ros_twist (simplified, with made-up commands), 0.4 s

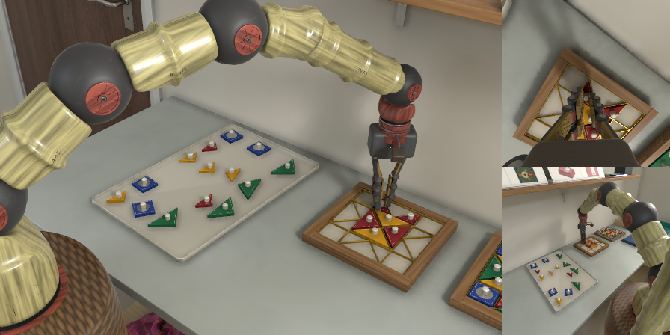R 808 -104 48, 0 0 -100, 77 -63 0, 10. Base. Camera -62 -757 832, 51 66 -56, 80 -61 1

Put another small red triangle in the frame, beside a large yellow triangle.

twist: {linear: {x: -0.001, y: 0.001, z: -0.002}, angular: {x: 0.00, y: 0.00, z: 0.00}}
gripper: {position: 0.023}
cmd_vel: {linear: {x: 0.000, y: 0.000}, angular: {z: 0.000}}
